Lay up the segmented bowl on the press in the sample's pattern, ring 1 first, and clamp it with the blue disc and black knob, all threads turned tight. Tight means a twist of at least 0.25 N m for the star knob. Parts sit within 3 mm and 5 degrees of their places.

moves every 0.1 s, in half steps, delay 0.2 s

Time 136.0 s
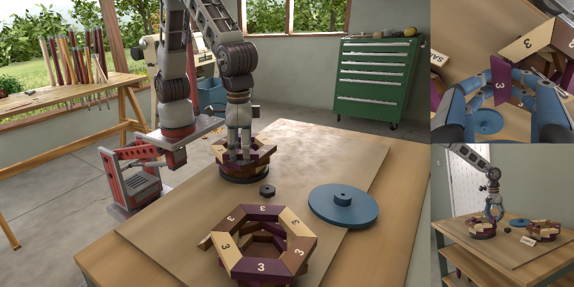C525 R515587418500600500518500598027t518478646i518520646m482521646r482478646e478472487

R500514502
R500514500
hold
hold
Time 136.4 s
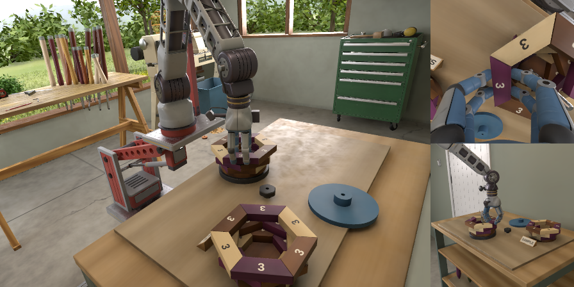C525 R515591419500600500518501598027t518478646i518520646m482521646r482478646e479473486

Rt500508498i500489497m500488497r500512497
Rt500503499i500496499m500496499r500504499
R500500500t500499500i500501500m500501500r500499500
hold
Rt500499500
R500500500t500499500i500501500m500501500r500499500
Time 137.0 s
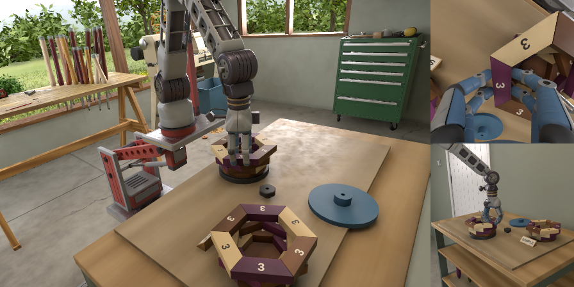C525 R515591419500600499518501598030t518476646i518522646m482523646r482476646e479473486

R500488498t500497500i500503500m500503500r500497500
R502474496t500494500i500507500m500507500r500494500
R515464485500498500500
R533464472t500497501r500496501
R564474455500494500500i500502501
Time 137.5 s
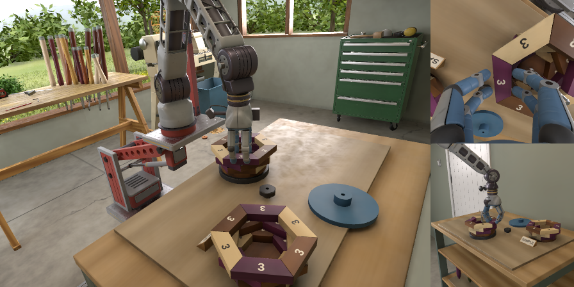C525 R516587418500600499518501598041t518471646i518528646m482528646r482472646e478472487

R591484446500492500500
R611498441502490500500
R617506440500488500500
R621516440500486498500
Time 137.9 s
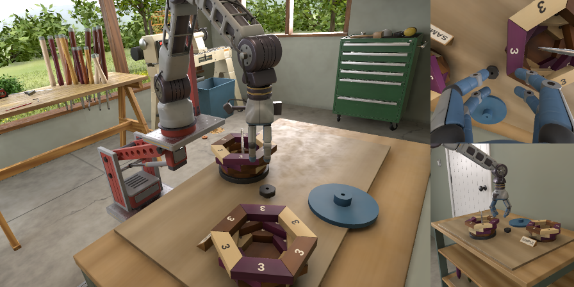C525 R533583408499600500513500599044t518470647i518530647m482530646r482470647e487480479

R621522442500486498500
R619528442500488498500
R615534445498490500500
R598540453498492500500
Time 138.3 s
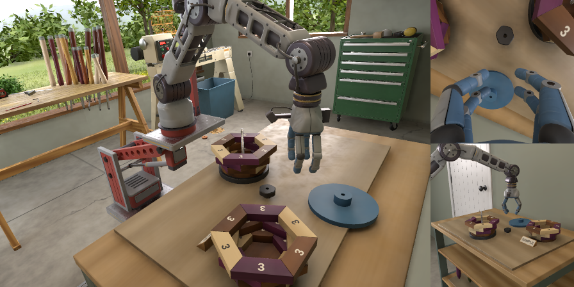C525 R558587395500600501503499600044t518470647i518530647m482530646r482470647e503499467

R578544462498494498500
R547540474
R523532489
R506518496
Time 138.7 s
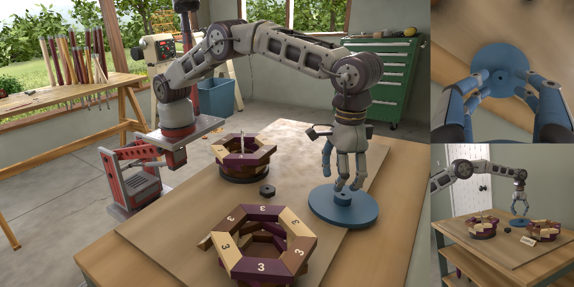C525 R574595387499600500499500600044t518470647i518530647m482530646r482470647e515521459

hold
hold
R500498500
hold
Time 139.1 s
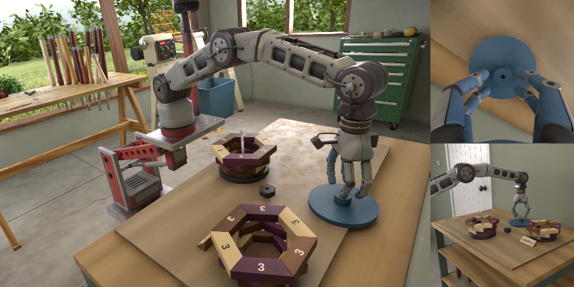C525 R575598387500600500499500600044t518470647i518530647m482530646r482470647e515522459

hold
R498516500t500504500i500496500m500497501r500504500
R498534502t500508500i500492500m500494501r500507500
R498542502t500510500i500490500m500491501r500510500
R500534502t500506500i500494500m500489500r500511500
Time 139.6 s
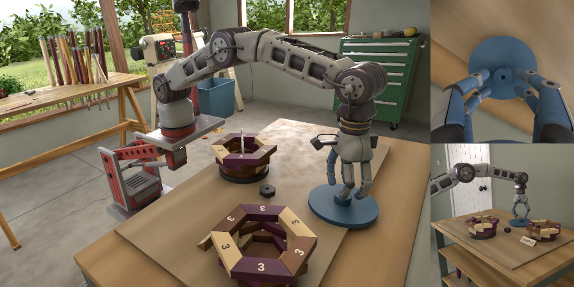C525 R574601387500600500499500600037t518474647i518527647m482528647r482473647e515523458

R498520500t500506500i500494500m500494500r500505500
Rt500501499i500498499m500498499
R500500500t500509496i500487495m500488495r500512495
Rt500514494i500480491m500479491r500520491
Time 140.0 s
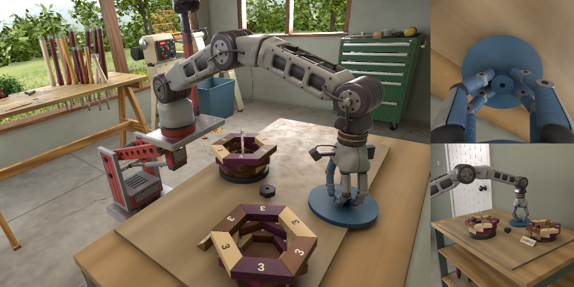C525 R574605387500600500499500600023t518481647i518520647m482520647r482480647e515524458

Rm500481492r500519492
Ri500481492m500481492r500519492
Ri500482493
R500496500m500482493
R498480500
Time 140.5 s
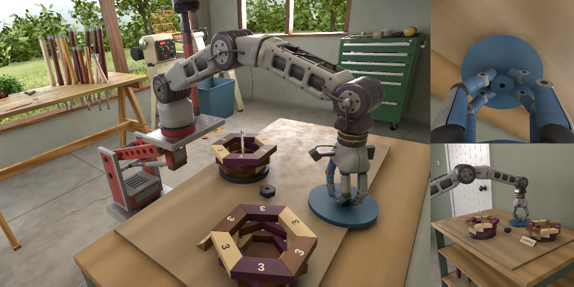C525 R574606387500600500499500600018t519483645i518517645m482517645r482483646e516524458

R496460502500498500500
R483430513
R469410529500496500500t499513495i500481492m500481492r500520491
R446400547500494500500t499515494i500478491m500478491r500523490
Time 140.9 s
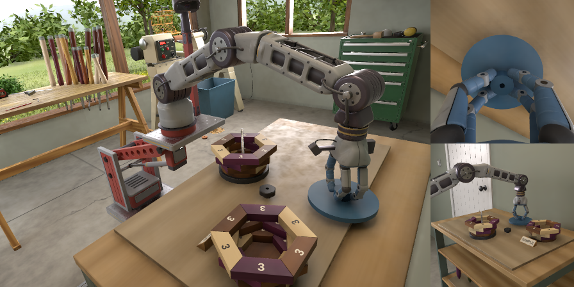C525 R573598388500600500498500600018t519483645i518517645m482517645r482483646e514519460

R429410563500494500500t499516493i500476489m500476489r500525488
R414418574500494500500t499517493i500475489m500475489r500526488
R408428578502492500500
R404438580502492502500t499516493i500476489m500476489r500525488
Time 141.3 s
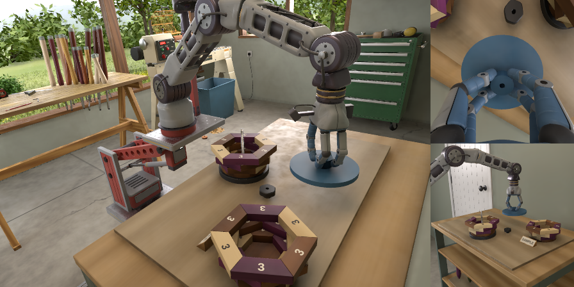C525 R559579400501600499494501600017t519484645i518517645m482516645r482483645e502494472

R404444584502492502500m500477489r500524489
R402450585502492500500t499515494i500477490m500478490r500523490
R402456585500492500500i500478490
R406468582500494502500t499514494r500522490
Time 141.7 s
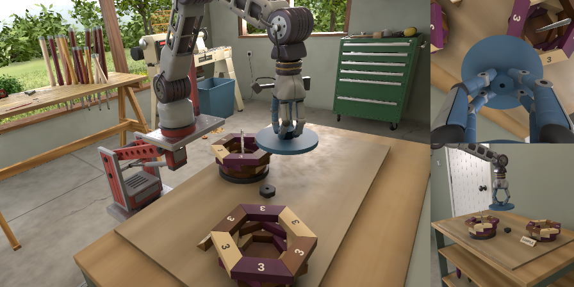C525 R540568417501600500488500599017t519484645i518517645m482516645r482483645e486474489

R414480574502494502500i501478491m501479491
R429498559
R446512545
R469522527
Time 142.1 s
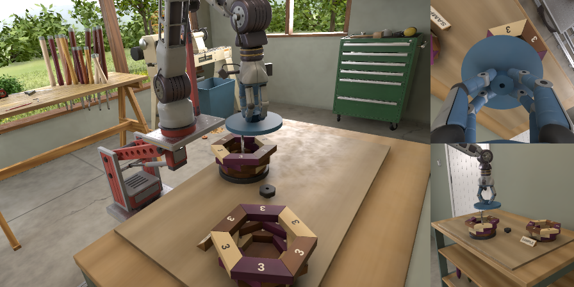C525 R522564433501600500484500599017t519484645i518517646m482516645r482483645e473464504

R485522513i501479491m501480491r501521491
R498514502500498500500
hold
hold
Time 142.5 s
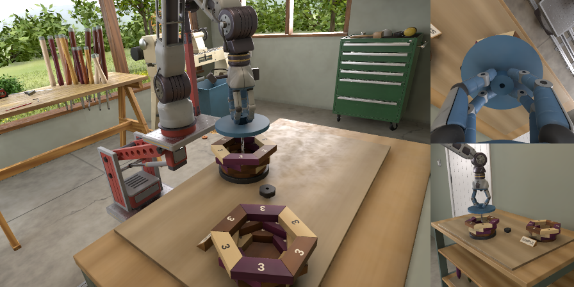C525 R517568437500600500484500599017t519484645i518517646m482516645r482483645e471463507

R500500500
hold
Ri501479491m501480492r501521491
R500498500i501479491m501480492r501521491
Ri501479491m501480492r501521491
Rt499513494i501479491m501480491r501521491
R502502500500502504500
R504506500500502506500i501480491m501480491r501521491
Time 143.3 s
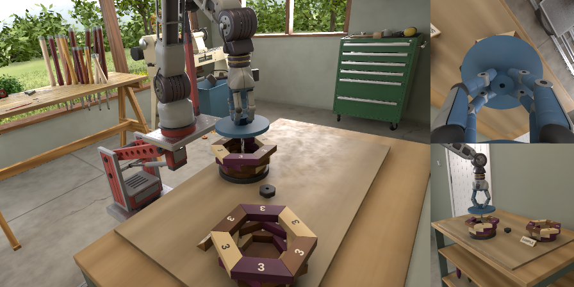C525 R517568437500600500483500599017t519484645i518517646m482517646r482483645e471463506

R504510502i501479491m501480492r501521491
R500510502t499514494i501478490m501479491r501522490
R498510500
R500510498
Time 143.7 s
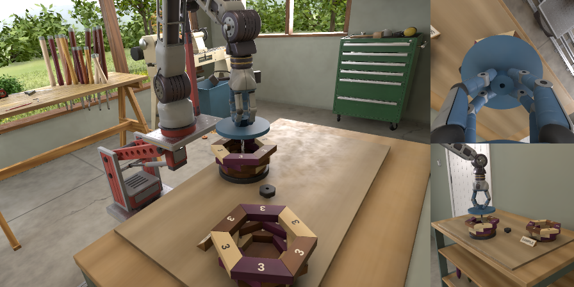C525 R518570437498600500484500599017t519484645i518517646m482517646r482483645e472464505

hold
R500502500
Ri501478490m501479491r501522490
Ri501478490m501479491r501522490
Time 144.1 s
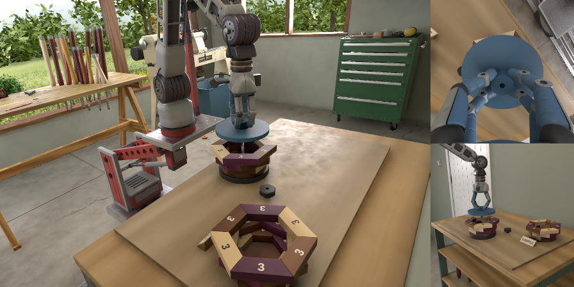C525 R518571437497600500484499599017t519484645i518517646m482517646r482483645e473464505

R500500498i501478490m501479491r501522490
R500512498i501478490m501479491r501522490
R500524498500500498500i501478490m501479491r501522490
R500536498i501478490m501479491r501522490
R502542500i501478490m501479491r501522490
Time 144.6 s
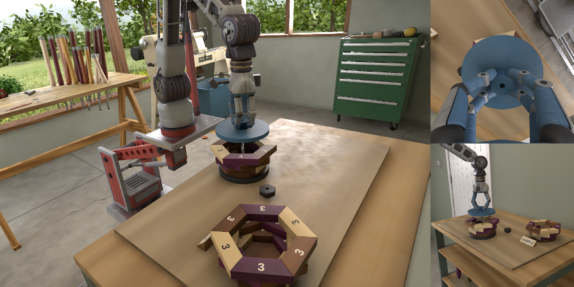C525 R518573437498600500484500599017t519484645i518517646m482517646r482483645e473464504

R502540500i501478490m501479491r501522490
R500532498i502478490m502479491r502522490
R500522498i502478490m502479491r502522490
R502514500i502478490m502479491r502522490
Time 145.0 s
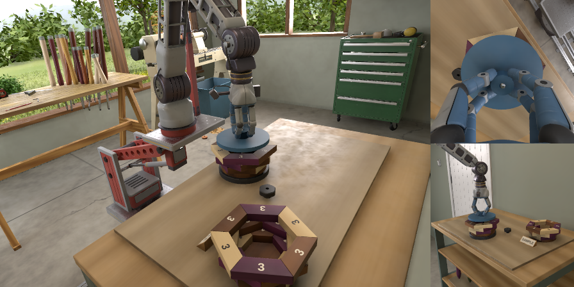C525 R518581437498600500484500599017t519484645i518517646m482517646r482483645e475466501

R502508500i502478490m502479491r502522490
Ri502478490m502479491r502522490
Ri502478490m502479491r502522490
Ri502478490m502479491r502522490
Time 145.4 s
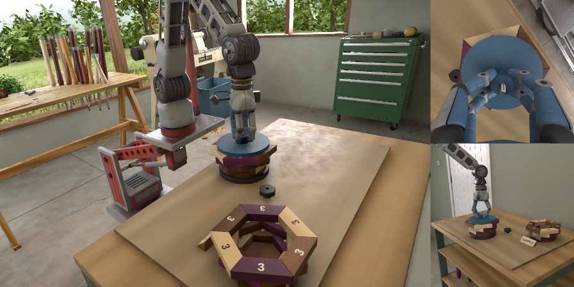C525 R518583437499600500484500599018t519483646i518518646m482517646r482483645e476466500

Ri502478490m502479491r502522490
Ri502478490m502479491r502522490
Rt499511496i501483493m501484494r501517493
R500500498t500504499i500494498m500494498r500506498
Rt500499500i500500501m500500501r500499500
Ri500501500m500501500
Rt500499500
Rt500499500i500500499m500500499r500499500
R500500500t500497500i500501499m500502499r500497500
Rt499492500i500506500m500507500r500492500
R500498500t499488500i500512500m500512500r500489500
R500486500t499491501r500491501
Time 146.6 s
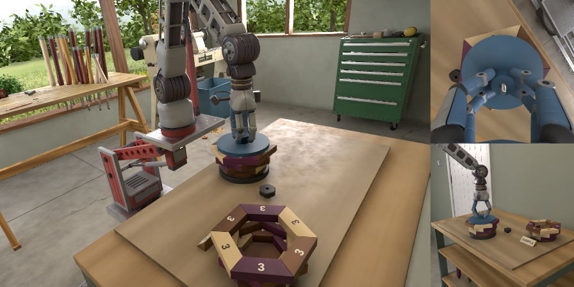C525 R518583437498600500484500599027t519478646i518522646m482522646r482478646e476466500

R504472498i500506501m500506501
R518462493500512500500m500501501
R535460482500526500500
R550470462500546500500i500499500
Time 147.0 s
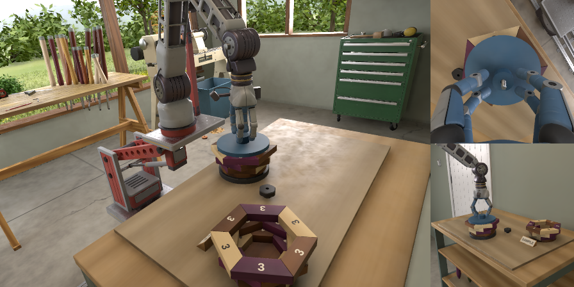C525 R519578436499600500487500599046t518469647i518532647m482532647r482470647e475466501

R557484443500564500500
R551504428500576500500
R540516422498582500500
R526532421498586500500
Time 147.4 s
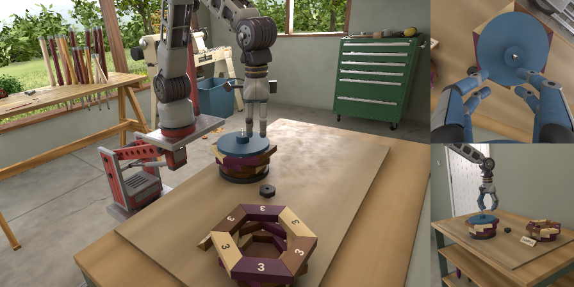C525 R530574425499600501528500596046t518469647i518531647m482531647r482470647e481470494

R516542423498586498500
R502556426498584498500
R493566434498580500500
R488576451500568500500
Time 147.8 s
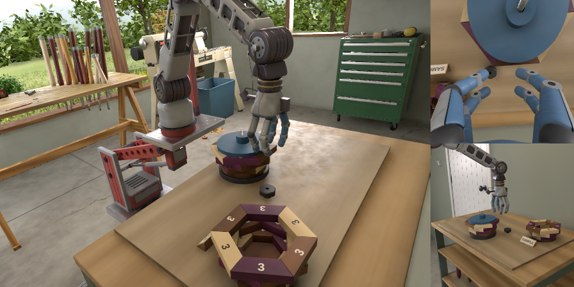C525 R533583409500600500578500562046t518469647i518531647m482531647r482470647e487479480

R487576469500552498500
R491560486498528500500
R494540494498510500500
R500518498
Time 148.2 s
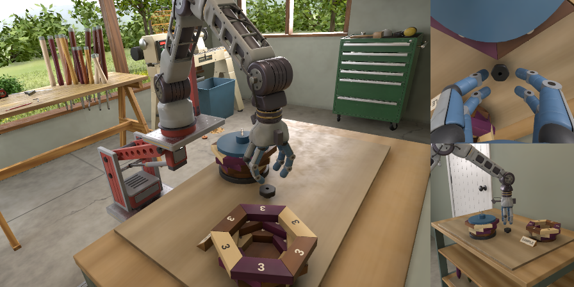C525 R531597402500600501596500529046t518469647i518531647m482531647r482470647e490487471

R500506500
hold
hold
hold
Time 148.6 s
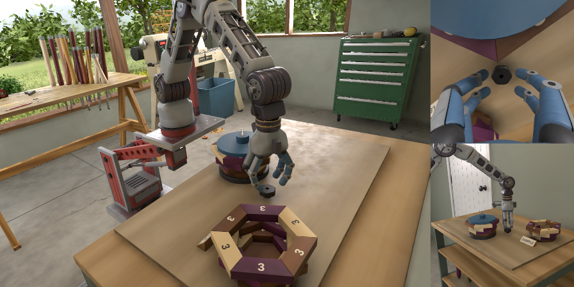C525 R531600401500600500596500528046t518469647i518531647m482531647r482470647e490488470

R498518502t500504500i500496500m500496500r500503500
R498536502t500507500i500493500m500494500r500505500
R498544502t500505500i500494500r500505500
R498536502t500505500i500494500m500494500r500505500
R500522500t500504500i500495500m500495500r500505500
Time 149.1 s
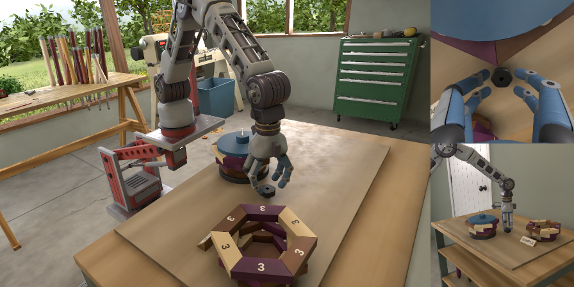C525 R531605402500600500596500528036t518474647i518527647m482527647r482473647e491490468

Rt500501500i500498500m500498500r500501500
Rt500504499i500494498m500494498r500506499
Rt500506498i500491497m500490497r500509497
hold
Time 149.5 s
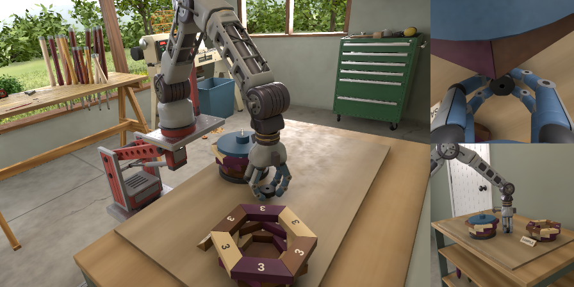C525 R531608402500600500596500528028t518478647i518522647m482523647r482477647e492491467

R500496500
R500482500
R500462500t500505498
R498434502500492500500i500492497m500491497r500509497
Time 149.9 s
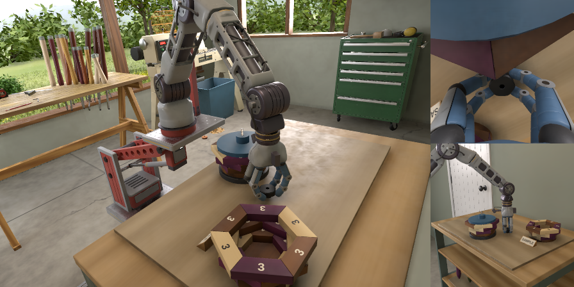C525 R531608402500600500596500528025t518479646i518520646m482521646r482478646e491490468

R498410506500480500500
R495396512500452500500t500506498m500490497
R493396518500428500500
R491406528500416500500i500491497m500490497r500510497
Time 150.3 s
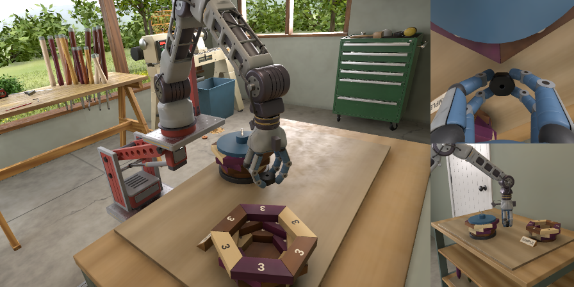C525 R530593403500600500593500538024t518479646i518520646m482521646r482478646e488483474

R488418535500414500500t500507498i500490497m500488496r500512496
R484434543502414500500
R480442551502414500500
R475456563500414500500
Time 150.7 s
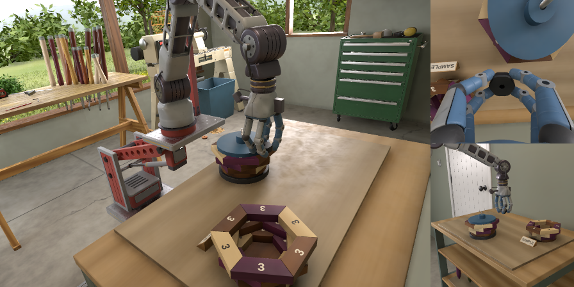C525 R528574409500600499555500583024t518480646i518520646m482521646r482478646e482475485

R473466571500414500500
R472482577500420500500
R472494577502428500500
R473508571502446500500
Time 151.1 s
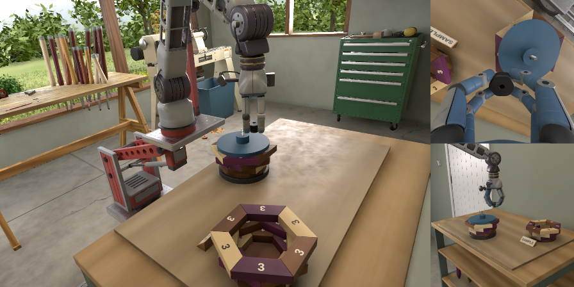C525 R523566422500600500497500600024t518480646i518520646m482521646r482479646e476467498

R477518557502464500500
R486522537500482500500
R493522518
R498514504
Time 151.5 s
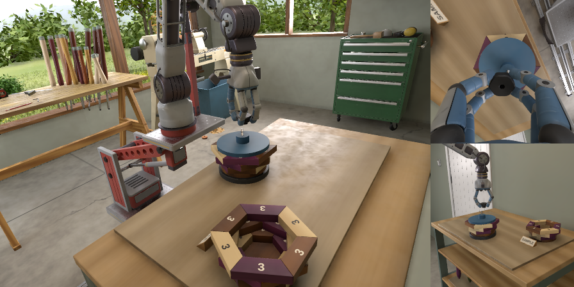C525 R518568436500600500463500593024t518480646i518520646m482521646r482479646e471463506

R500504500
hold
R500500500
hold
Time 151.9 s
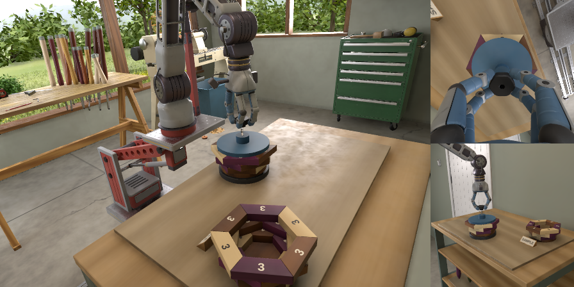C525 R517570437500600500462500593024t518480646i518520646m482521646r482479646e471463506

hold
R500502500
R500508500500498500500
R500512500
R500512500
R500510500
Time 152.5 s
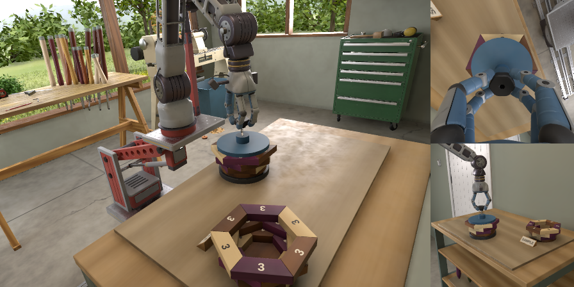C525 R517572437500600500462500592024t518480646i518520646m482521646r482479646e472464505

R500510500
R500508500
R500508500
R500508500
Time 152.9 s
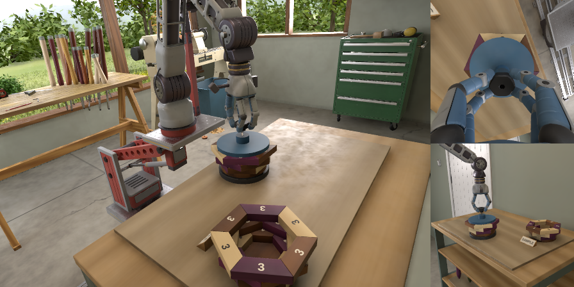C525 R517574437500600500462500592024t518480646i518520646m482521646r482479646e472464505

R500510500
R500510500
R500510500
R500508500
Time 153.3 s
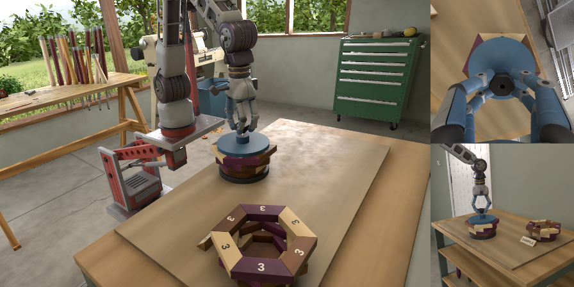C525 R517576437500600500462500592024t518480646i518520646m482521646r482479646e473464504

R500500500
hold
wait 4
R502500502500522500500
R502502502500548500500
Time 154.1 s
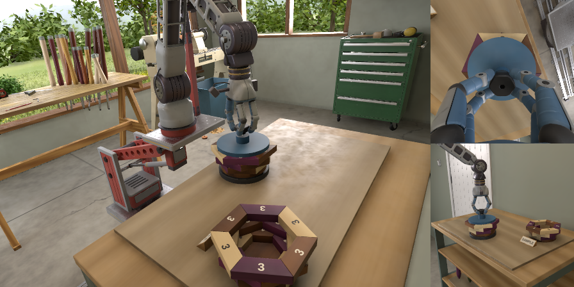C525 R517576437500600500462500592024t518480646i518520646m482521646r482479646e473464504

R502502502500582502500i501490497m501489496r501510497
R502502502500608502500
R502502502500620500500
R502502502500622500500i501491498m501490497r501510497
